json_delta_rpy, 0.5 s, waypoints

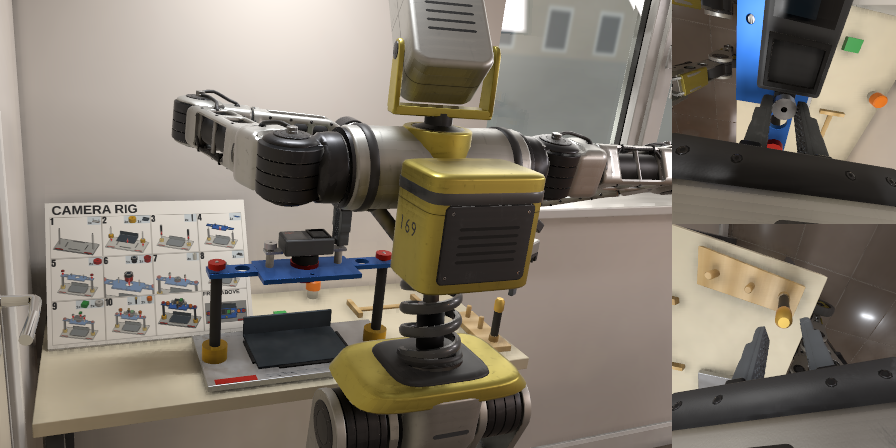R 282 -359 147, 0 0 -100, -87 -50 0, 36. L 336 17 262, 0 0 -100, 100 -4 0, 25. Base. Camera -772 477 668, 88 -36 -30, -35 -93 8

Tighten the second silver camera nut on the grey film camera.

{"right": {"position": {"x": 0.1, "y": 0.0, "z": 0.1}}, "left": {"position": {"x": 0.8, "y": 0.2, "z": -0.1}, "rotation": {"roll": -0.1, "pitch": 0.0, "yaw": -24.0}, "grip": 0.36}}
